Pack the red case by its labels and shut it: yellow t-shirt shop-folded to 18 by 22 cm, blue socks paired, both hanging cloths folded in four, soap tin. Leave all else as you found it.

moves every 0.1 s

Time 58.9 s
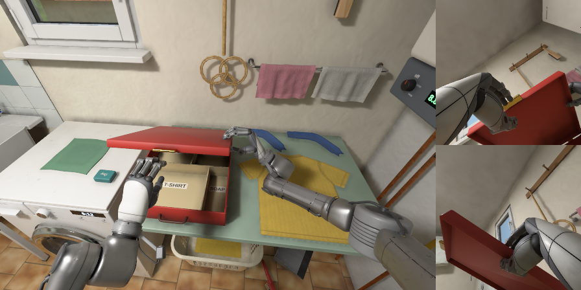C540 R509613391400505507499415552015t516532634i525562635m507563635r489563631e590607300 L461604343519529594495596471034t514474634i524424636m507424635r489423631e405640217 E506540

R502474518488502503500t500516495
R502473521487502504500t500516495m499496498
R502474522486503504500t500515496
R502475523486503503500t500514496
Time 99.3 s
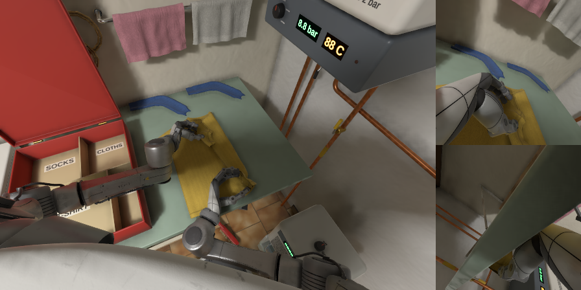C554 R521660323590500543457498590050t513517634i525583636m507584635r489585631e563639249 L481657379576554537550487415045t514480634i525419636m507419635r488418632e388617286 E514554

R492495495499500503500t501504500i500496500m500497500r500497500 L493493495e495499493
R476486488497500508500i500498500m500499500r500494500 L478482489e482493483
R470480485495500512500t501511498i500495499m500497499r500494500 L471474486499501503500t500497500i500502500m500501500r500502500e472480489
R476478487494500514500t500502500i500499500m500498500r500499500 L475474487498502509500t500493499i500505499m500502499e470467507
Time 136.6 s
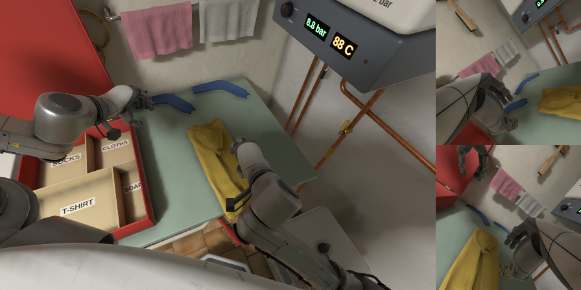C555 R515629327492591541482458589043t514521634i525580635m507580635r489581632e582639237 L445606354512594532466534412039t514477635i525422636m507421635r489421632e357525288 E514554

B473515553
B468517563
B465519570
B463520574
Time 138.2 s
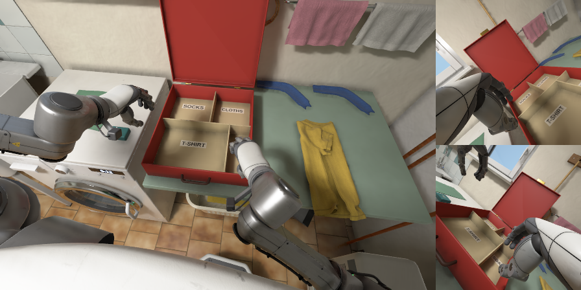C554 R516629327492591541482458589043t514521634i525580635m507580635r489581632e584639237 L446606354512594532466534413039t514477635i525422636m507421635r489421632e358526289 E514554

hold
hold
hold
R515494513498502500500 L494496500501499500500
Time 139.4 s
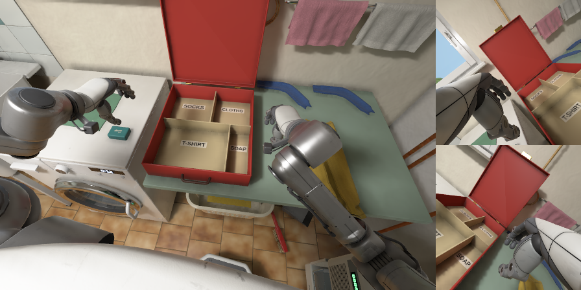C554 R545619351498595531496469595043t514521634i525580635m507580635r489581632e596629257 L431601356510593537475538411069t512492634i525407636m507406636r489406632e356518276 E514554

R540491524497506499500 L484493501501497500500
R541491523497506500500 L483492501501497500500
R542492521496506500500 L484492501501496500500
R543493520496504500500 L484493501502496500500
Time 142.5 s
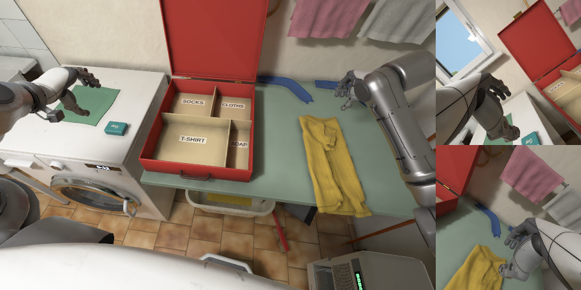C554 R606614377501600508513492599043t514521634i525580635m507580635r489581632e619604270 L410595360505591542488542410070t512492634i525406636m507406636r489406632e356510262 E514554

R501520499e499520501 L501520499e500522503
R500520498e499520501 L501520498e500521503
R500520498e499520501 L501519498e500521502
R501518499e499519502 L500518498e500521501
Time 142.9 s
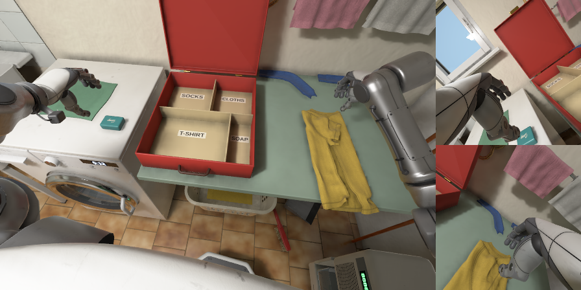C554 R606615377501600509513491599043t514521634i525580635m507580635r489581632e619604270 L410595360505591542488542410070t512492634i525406636m507406636r489406632e356511262 E514554

R501517499e500519502 L500518498e500520501
R501519499e500520502 L501519499e500521502
R501519499e500520502 L501518499e500522501
R501514499e500518503 L501513499e500520498
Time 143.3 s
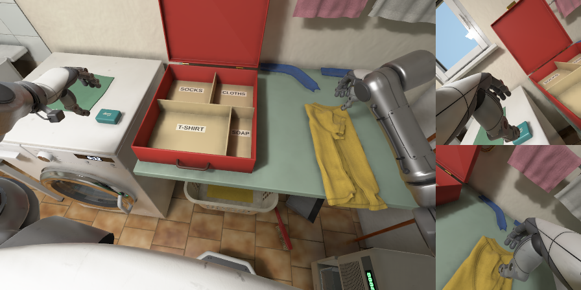C554 R606614377501600509513491599043t514521634i525580635m507580635r489581632e619604270 L410595360505591542488542410070t512492634i525406636m507406636r489406632e356510262 E514554

R500506498e500510503 L500506498e500512498
R500501498 Le500504500
hold
L501500499
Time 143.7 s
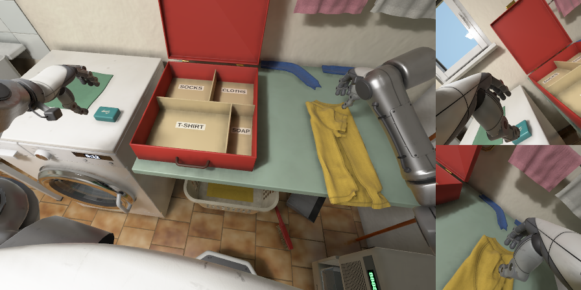C554 R606612377501600509513491599043t514521634i525580635m507580635r489581632e619604271 L410593360505591542488542410070t512492634i525406636m507406636r489406632e356511260 E514554

hold
E499500
E487496
E461487
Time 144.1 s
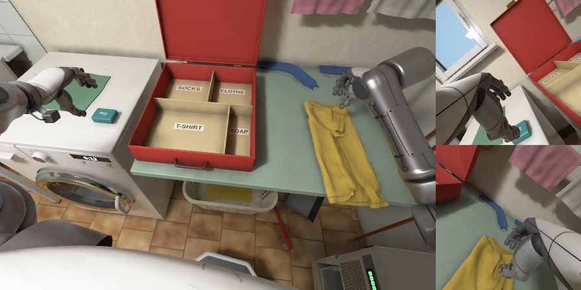C554 R602613379501600509510491599043t514521634i525580635m507580635r489581632e618604274 L407594357504591542490542410070t512492634i525406636m507406636r489406632e355511257 E513554

E431477
E412470
E413471
E436479
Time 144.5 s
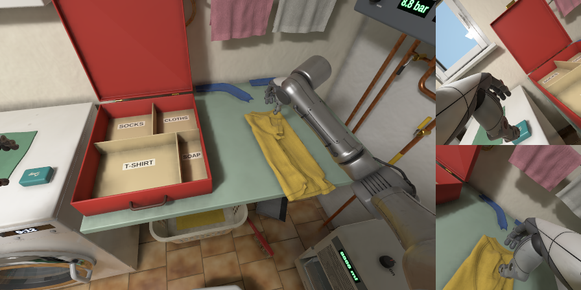C547 R546615404498600508476491597043t514521634i525580635m507580635r489581632e596607309 L369596316490591541521542412070t512492634i525406636m507406636r489406632e355514204 E493547

hold
hold
hold
hold
hold
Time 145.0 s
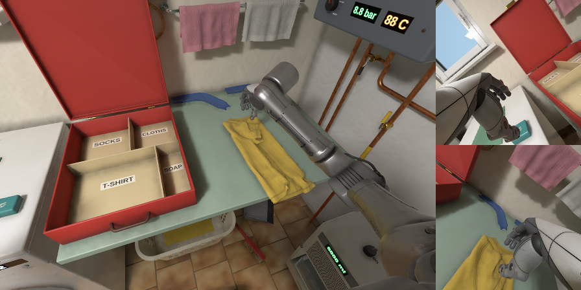C546 R531616406497600508468491594043t514521634i525580635m507580635r489581632e589607316 L362597305486591540528542414070t512492634i525406636m507406636r489406632e357514192 E488546

hold
R497507515495500498500t500501500i500499500
R492516530490499496500
R489522534488498495500
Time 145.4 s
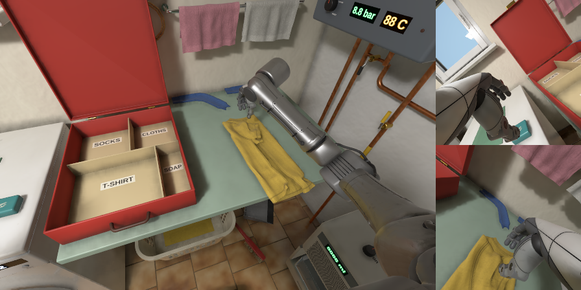C546 R529620414501600498467502594042t514522634i525580635m507580635r489581632e584603322 L362597305486591540528542414070t512492634i525406636m507406636r489406632e357514192 E488546

R491526528488498495500
R495528517492499497500
R499529508496499499500
R501526502
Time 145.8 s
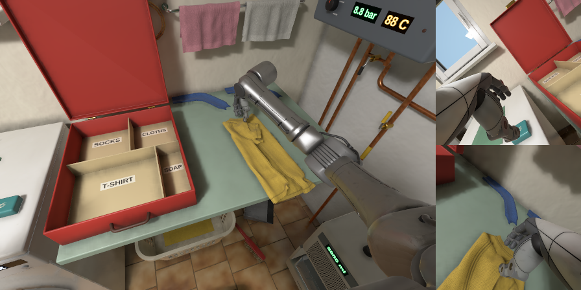C546 R527633421505599486465514593042t514522634i525580635m507580635r489581632e575598328 L363597305486591540528542414070t512492634i525406636m507406636r489406632e357514192 E488546

R501520500
R500514499
R500508499
R501504499
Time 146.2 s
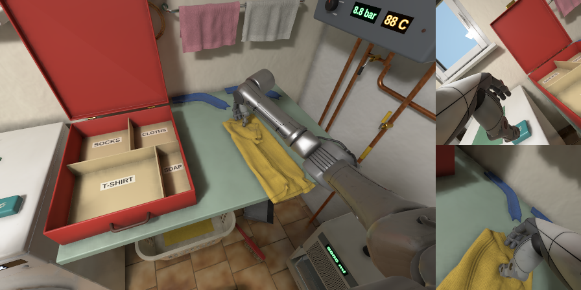C546 R527638421505599487465514593042t514522634i525579635m507580635r489581632e574600327 L362597305486591540528542414070t512492634i525406636m507406636r489406632e357514192 E488546

R501502499
R501501499
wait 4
Ri501501500
hold
hold
Ri500502500
Rt500501500i500499500m500499500r500497500
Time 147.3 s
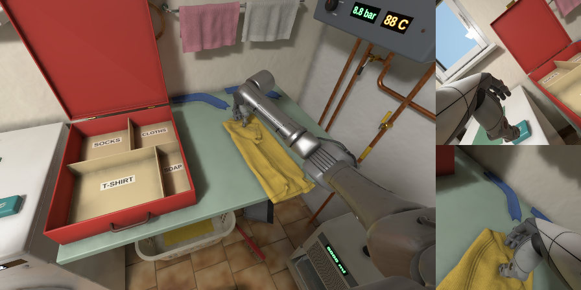C546 R527639421505599488465513593042t514522634i525579635m507580635r489581632e574600327 L362597305486591540528542414070t512492634i525406636m507406636r489406632e357514192 E488546

Ri500500501m500500501r500495500
R502501498t501511499i499495500m500498500r500495500
Rt502521496i499489498m500495499r500496500
R502501497t502526493i499485497m499492498r500497500
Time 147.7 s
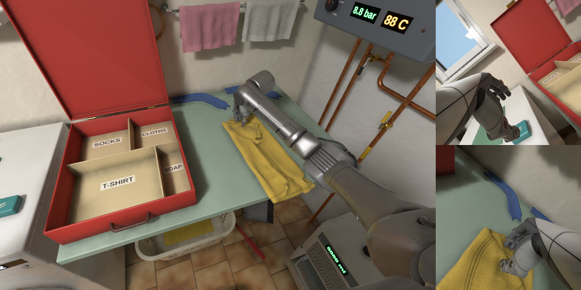C546 R527639421505599487465513593023t516535632i524572634m507576634r489575632e574601327 L362597305486591540528542414070t512492634i525406636m507406636r489406632e357514192 E488546

Rt501521493i499487497m499492498r500496500
R502500498t500513496i499491498m500493499r500495500
R502500497t499506499i500495499m500494500r500495500
Rt499505499i500495499m500495500r500495500
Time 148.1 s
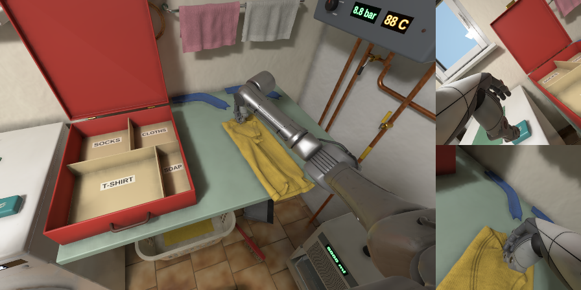C546 R527639420505599487465514593000t519549628i524563633m506568633r489569632e574601326 L362597305486591540528542414070t512492634i525406636m507406636r489406632e357514192 E488546

R501499498t499506498i500493498m500495499r500495500
R501499498t499507498i499493498m500496499r500495500
R502500498t499507498i499492498m500496500r500496500
R502500498t499506498m500497500r500497500
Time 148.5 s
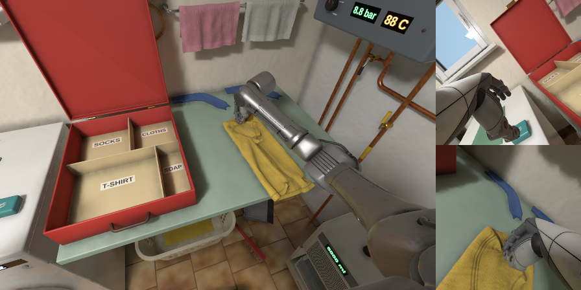C546 R528639419505599487465514593000t519551629i524561633m506563633r489564632e575602326 L362597305486591540528542414070t512492634i525406636m507406636r489406632e357514192 E488546

R502499498t499507497i499492498m500497500r500497500
R501499497t500509496i499491497m500497499r500497500
R501500497t500509497i499490497
Rt500509497m500498500r500498500
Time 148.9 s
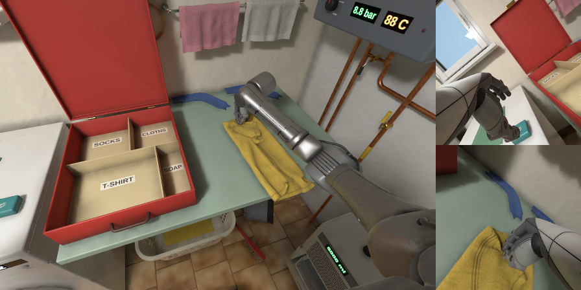C546 R528639419505599487465514593000t519552629i524561634m506560632r489561632e575602325 L362597305486591540528542414070t512492634i525406636m507406636r489406632e357514192 E488546

Rt500510496m500498500r500498500
Rt500510496i498489496m500497500r500498500
Rt500511496r500498500
Rt500511496i498488496
Rt500512495m500497500r500498500
Rt500512494i499487495m500497499
Rt500513494m500497499r500498500
Rt500513494i498486495m500497499
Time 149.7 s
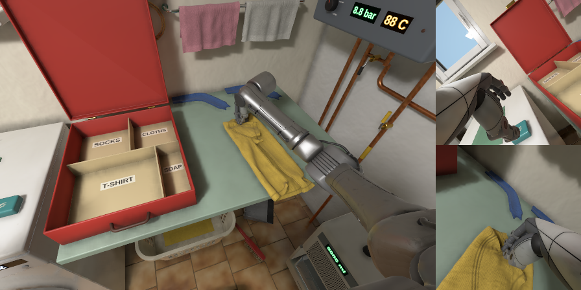C546 R528639419505599487465514593000t519552630i525560635m506557633r489557632e575602325 L362597305486591540528542414070t512492634i525406636m507406636r489406632e357514192 E488546

Rt500513494i497487495
R501499498t500513494r500499499
R502494497t501514494i497486495
R503489497501500500500t501514494r500499500
R502485497502500500500t501513494m500498499
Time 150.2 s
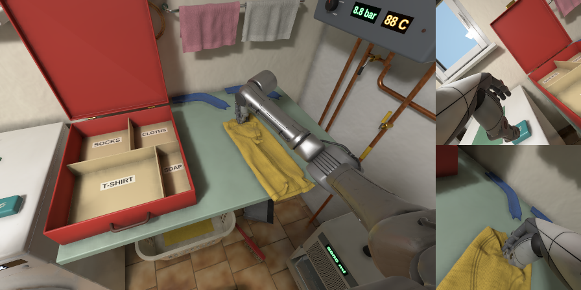C546 R528637418505599488465513593000t519553630i524561636m506556633r489556631e576602325 L362597305486591540528542414070t512492634i525406636m507406636r489406632e357514192 E488546

R502484497502500501500t501514494i498485494m500497499r500499500
R502484497t501514494
R502485497501500501500t501514493i498484493r500499500
R501484497502500501500t501514493r500499500
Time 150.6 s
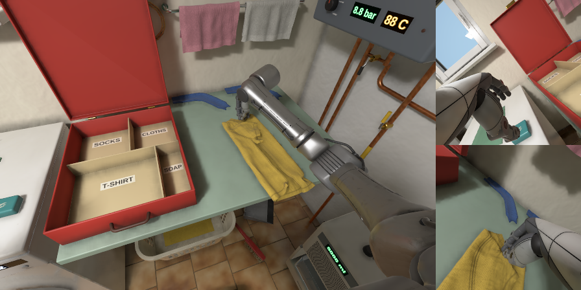C546 R528631417504599490465510593000t519553631i525560636m506555633r489555631e578601325 L362597305486591540528542414070t512492634i525406636m507406636r489406632e357514192 E488546

R502486497t501514493r500499500
R502491498501500500500t501514493i496485494r500501500
R501497499t501514493
Rt501514493
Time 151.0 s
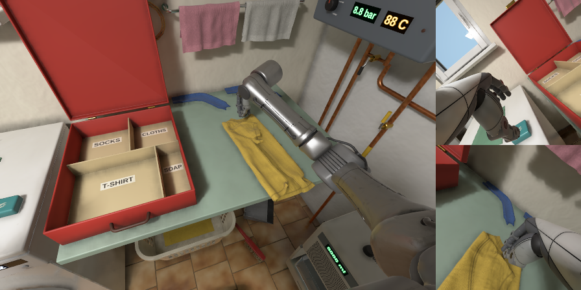C546 R528627417503600492465509593000t519553631i525561636m506555633r489555631e579601325 L362597305486591540528542414070t512492634i525406636m507406636r489406632e357514192 E488546

Rt500506498i498488496m500499500
R500499499t500501499i499492497m500501501
R495499502501500501500t499493501i500499499m500507502r500507501
R490500504502500501500t496479502i501512500m500512501r500515501
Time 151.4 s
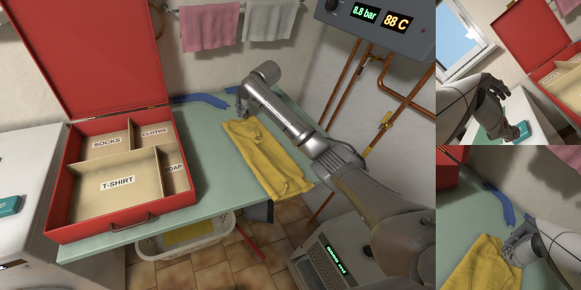C546 R527627417503600493465508593000t518549631i525560636m506558634r489559632e578601325 L362597305486591540528542414070t512492634i525406636m507406636r489406632e357514192 E488546

R488501505503499501500t495473502i502519500m500518501r500519500
R488502506503499501500t496476501i501518500m500514500r500513499
R490504505503499502500t498487501i500510500m500512501r500509499
R491507504503499502500i499503500r500506500
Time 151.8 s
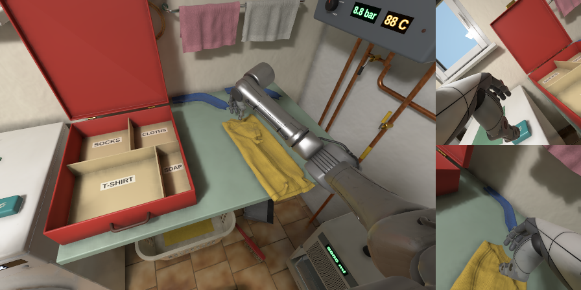C546 R522629420501600497464503593040t514522634i526579636m507576635r489576631e575601326 L362597305486591540528542414070t512492634i525406636m507406636r489406632e357514192 E488546

R494510503
R497512502501500500500r500502500
R499513501t500501500i499499500
R500512500
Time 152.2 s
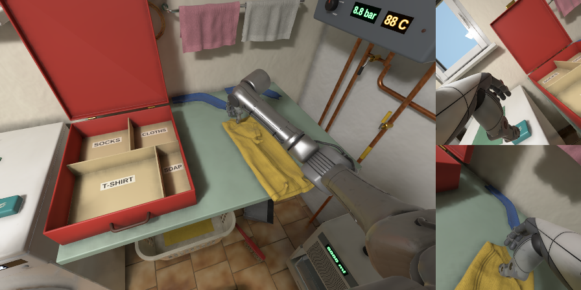C546 R520634421501600498464502593041t514522634i525579636m507578636r489579631e573603325 L362597305486591540528542414070t512492634i525406636m507406636r489406632e357514192 E488546

R501509500
R501507500
R501505499
R501505499
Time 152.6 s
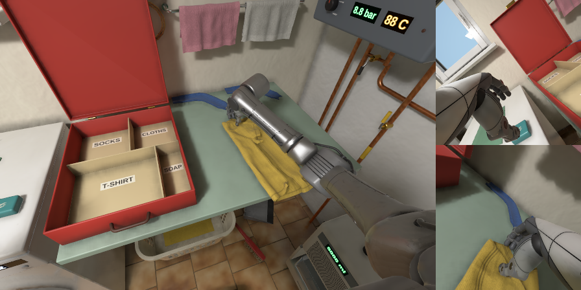C546 R520637422501600498464502593040t514523634i524579636m507578636r489579631e572604325 L362597305486591540528542414070t512492634i525406636m507406636r489406632e357514192 E488546

R501505499
R501505499
R501504499
R501504499
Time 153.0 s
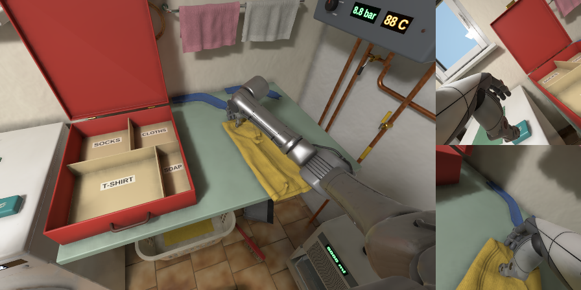C546 R520639422501600498463502593040t514522634i524578636m507578636r489579631e572605324 L362597305486591540528542414070t512492634i525406636m507406636r489406632e357514192 E488546

Rm500501500
hold
Ri501500500
Rt500501500m500501500
Rt500502500i501498500m500499500r500498500
Rt500506499i500496499r500496500
R502503498t501515497i499491498m500496499r500494500
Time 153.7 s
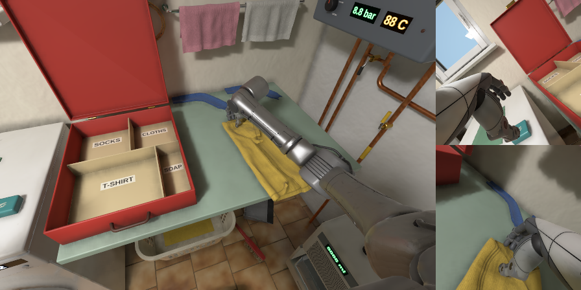C546 R520639422501600498463502593037t514524634i525576635m507577635r489576631e572605325 L362597305486591540528542414070t512492634i525406636m507406636r489406632e357514193 E488546

Rt502524494i498487497m500493498r500495500
R502503498t502524493i499488497m500493498r500496500
R502502498t501518495i499490498m500494499r500496500
R502501497t500511497i500493498m500495499r500496500
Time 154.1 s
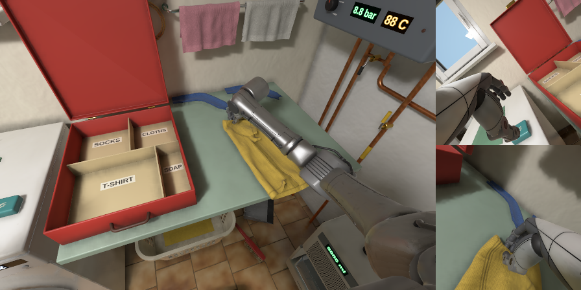C546 R520640421501600498463502593004t518546628i524564633m507570633r489571631e572605324 L362597305486591540528542414070t512492634i525406636m507406636r489406632e357514192 E488546

Rt499506499i500494499m500495500r500496500
R502501497t499507498i500493498m500495500r500496500
R502501497t499507498i499492498m500495500r500496500
R502501497t499508497i499491498m500495499r500496500
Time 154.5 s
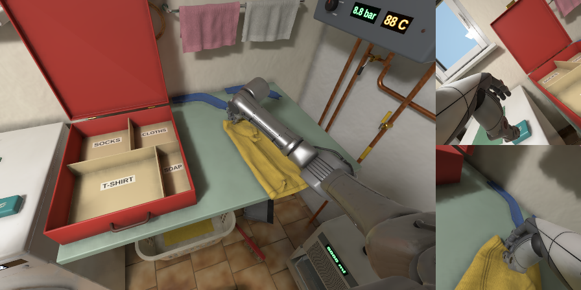C546 R520640421501600498464502593002t518547629i524563633m507567634r489566631e573606324 L362597305486591540528542414070t512492634i525406636m507406636r489406632e357514192 E488546

Rt500509497m500494499r500496500
R502501498t500510496i499490497
R502501497t500511496m499494499r500497500
Rt500511496i499489497
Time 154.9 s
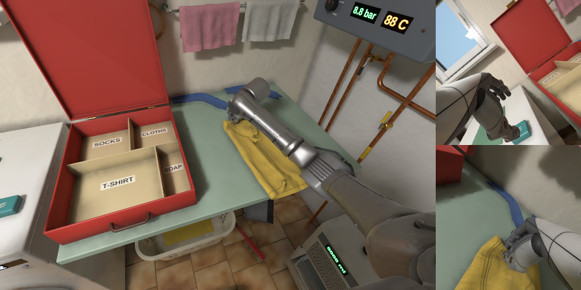C546 R520640420501600498464502593000t518547630i524562634m506565634r489562631e573606323 L362597305486591540528542414070t512492634i525406636m507406636r489406632e357514192 E488546

R502502497t500512495i499489496m500494498r500498500
Rt500512495i498488496m500494498r500498500
R502502497t500513495m500493498
Rt500513495
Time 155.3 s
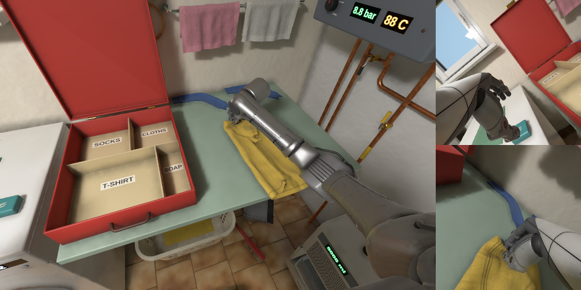C546 R520640420501600499464502593000t518547630i524562635m506564634r489560631e573606323 L362597305486591540528542414070t512492634i525406636m507406636r489406632e357514192 E488546

Rt500514495i499488495r500499500
Rt501514494i499487495r500499500
Rt501514494m500493497
Rt501514494r500499500
Rt501514494
Rt501514494
Rt501514494
Rt501514494
R501501498t501514494
R502496498500500500500t501514494
R502491498t501514494
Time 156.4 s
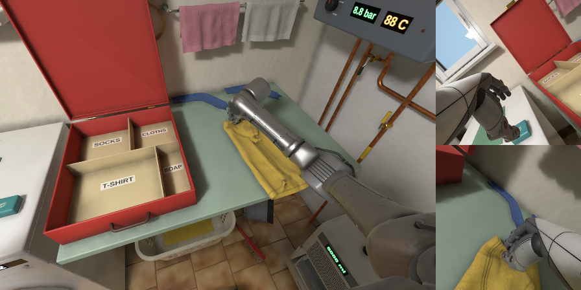C546 R521639419501600499464502593000t518547631i525562635m507563635r489558631e574606323 L362597305486591540528542414070t512492634i525406636m507406636r489406632e357514192 E488546

R501486498501500501500t501514494
R502482497t501514494
R503477495501500501500t501514494
R504473493502500501500t501514494e509493503
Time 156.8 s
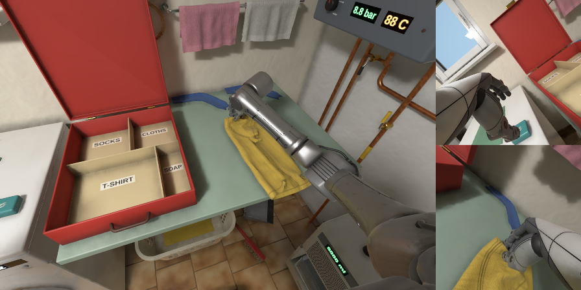C546 R521632418500600500464500593000t518547631i525562635m507563635r489558631e576605323 L362597305486591540528542414070t512492634i525406636m507406636r489406632e357514192 E488546

R505471490502500501500t501514494
R506470487502500501500t501514494
R507470484502500501500t501514494
R508472481502500501500t501514494
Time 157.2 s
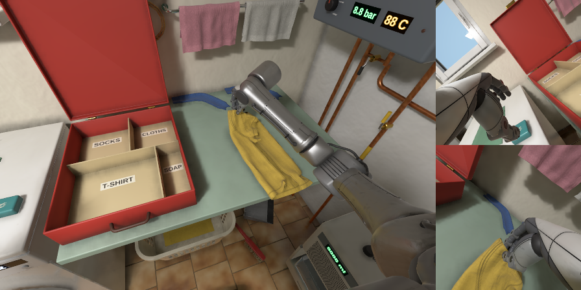C546 R523619413499600504464496593000t518547631i525562635m507563634r489558631e581604322 L362597305486591540528542414070t512492634i525406636m507406636r489406632e357514192 E488546

R510474479503500501500t501514494
R511475476506500502500t501514494
R512478473508500504500t501514494
R513480472509500505500t501514494
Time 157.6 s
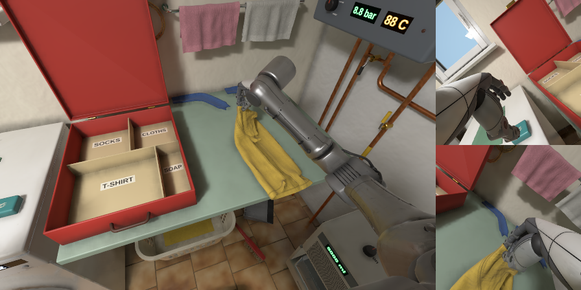C546 R527609404495599513464487592000t518547631i525562635m507563634r489558631e589607317 L362597305487591540528542414070t512492634i525406636m507406636r489406632e357514192 E488546

R513483470510500504500t501514494i497486495
R512486472510500504500t501514494
R508493482t501514494
R504498494t501515494m500493498r500499500
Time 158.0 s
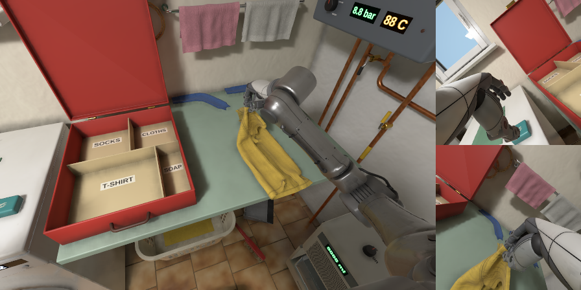C546 R530603394490596526465473590000t518547631i524562635m507562634r489558631e596612309 L362597305486591540528542414070t512492634i525406636m507406636r489406632e357514193 E488546

R501500500500499500500t501515494
Rt501515494
R501500499500500500500t501516493i498485494m499493497r500499500
R501499498t501516493
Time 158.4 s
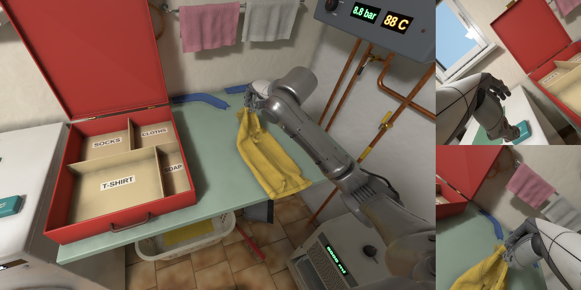C546 R531603394490596525465473590000t518547631i524562635m507562635r489557631e596612308 L362597305486591540528542414070t512492634i525406636m507406636r489406632e357514192 E488546

Rt501516493
Rt501516493
Rt501516493
Rt501516493r500499500
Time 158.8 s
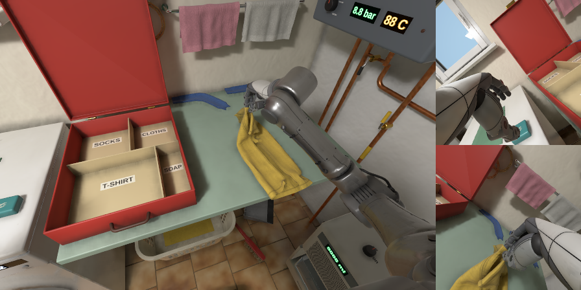C546 R531603394490596525465473590000t518548631i524562635m506556632r489557631e596612308 L362597305486591540528542414070t512492634i525406636m507406636r489406632e357514192 E488546

Rt501516493m500499500
Rt501516493
Rt501516493i498484494
Rt501516493
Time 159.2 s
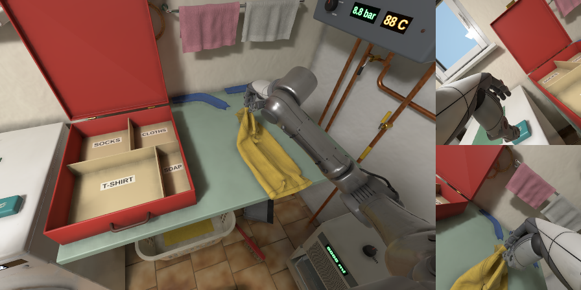C546 R531603394490596525465473590000t518548631i524562636m506555632r489556631e596612308 L362597305486591540528542414070t512492634i525406636m507406636r489406632e357514192 E488546

Rt501516493m500499500
Rt501516493
Rt501516493i498483494r500499500
Rt501517493
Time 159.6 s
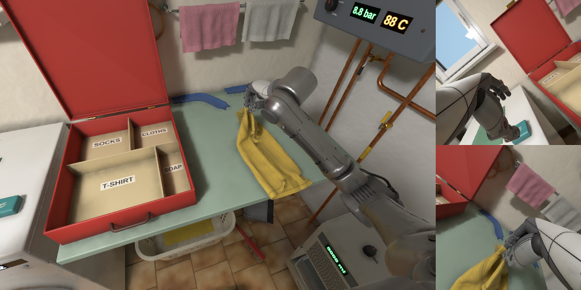C546 R531603394490596525465473590000t518548632i524562636m506555633r489555632e596612308 L362597305486591540528542414070t512492634i525406636m507406636r489406632e357514192 E488546

Rt501517493m500498500
Rt501517492m500498499r500499500
Rt501518492i497482493
Rt501518492m500498499r500499500
Rt501518492
Rt501518492
Rt501518492
Rt501518492
Rt501518492r500499500
Rt501518492m500498499
Rt501518492
Rt501518492
Rt501518492
Rt501518492i498481493
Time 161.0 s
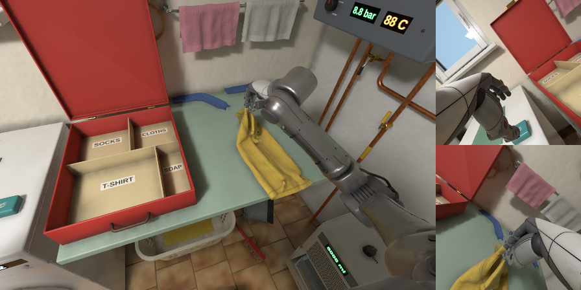C546 R531603394490596525465473590000t518548632i524562636m506554633r489553631e596612308 L362597305486591540528542414070t512492634i525406636m507406636r489406632e357514192 E488546

Rt501518491
Rt502518491
Rt501518492
Rt501518492m500497499
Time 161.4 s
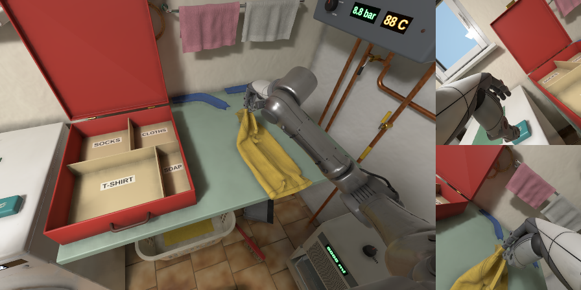C546 R531603394490596525465473590000t519549632i528561637m506553633r489553631e596612308 L362597305486591540528542414070t512492634i525406636m507406636r489406632e357514192 E488546

Rt501518492
Rt501518492
Rt501518492r500499500
Rt501518492
Rt501518492
Rt501518492
Rt501518492
Rt501518492
Rt501518492
Rt502518492
Rt502518492
Rt502518491i494481492
Rt502518491
R502499498t502518491
R506496487504500502500t502518491
R512493474509500504500t502518491
